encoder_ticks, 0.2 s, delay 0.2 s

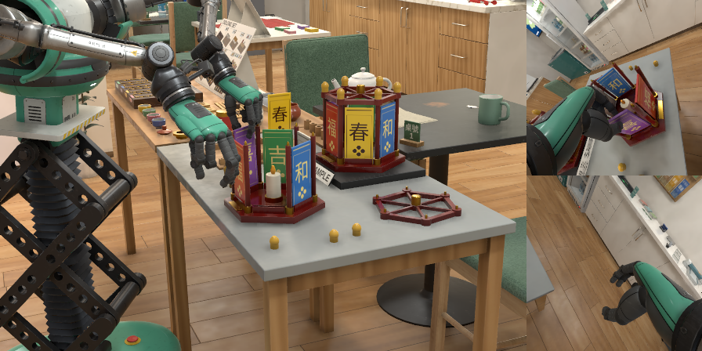R joints -22 107 15 105 65 -53 66, 511 -462 986, 1 -1 -100, 87 -50 2, 50, tips 15 14 124, 24 79 125, 6 80 125, -10 40 66, -22 39 59. L joints 111 34 -120 118 48 -48 79, 469 8 934, 7 -3 -100, -89 44 -7, 3, tips 15 -33 124, 16 -60 125, 7 -43 70, -10 -42 62, -21 -39 56. Torso joints 277. Base. Camera 830 -1666 1398, -18 93 -32, 98 18 -3
1802,3260,2214,3246,2789,1447,2801,50,15,14,124,24,79,125,6,80,125,-10,40,66,-22,39,59,3312,2435,687,3388,2589,1498,2945,3,15,-33,124,16,-60,125,7,-43,70,-10,-42,62,-21,-39,56,277,0,0,2048

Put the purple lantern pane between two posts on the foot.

1802,3260,2214,3245,2790,1447,2801,51,15,13,124,24,79,125,6,80,125,-10,40,66,-21,39,59,3313,2435,688,3386,2592,1498,2942,2,15,-35,124,16,-59,125,6,-43,74,-10,-41,66,-21,-39,59,277,0,0,2048
